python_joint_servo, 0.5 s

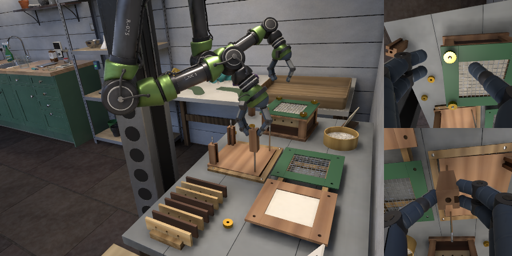R joints -33 -25 129 -28 -75 -133, 328 -118 170, -1 1 -100, -97 24 1, 19, tips 0 -18 144, 12 18 145, -12 18 146. L joints 39 -5 118 37 -94 121, 403 400 205, 0 0 -100, 88 -47 0, 53, tips 0 36 145, 12 -35 147, -12 -35 147. Torso joints 816. Base. Camera 415 -953 565, -31 86 -40, 95 29 -10
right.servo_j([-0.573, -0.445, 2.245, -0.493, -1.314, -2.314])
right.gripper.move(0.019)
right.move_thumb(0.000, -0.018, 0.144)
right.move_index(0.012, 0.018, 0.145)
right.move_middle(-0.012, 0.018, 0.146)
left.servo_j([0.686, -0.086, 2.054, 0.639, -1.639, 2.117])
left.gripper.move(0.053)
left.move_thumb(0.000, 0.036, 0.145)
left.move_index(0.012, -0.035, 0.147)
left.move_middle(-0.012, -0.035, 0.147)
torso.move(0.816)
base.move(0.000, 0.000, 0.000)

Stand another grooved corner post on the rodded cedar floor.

right.servo_j([-0.571, -0.442, 2.218, -0.496, -1.297, -2.308])
right.gripper.move(0.005)
right.move_thumb(0.000, 0.008, 0.133)
right.move_index(0.012, -0.007, 0.134)
right.move_middle(-0.012, -0.007, 0.134)
left.gripper.move(0.054)
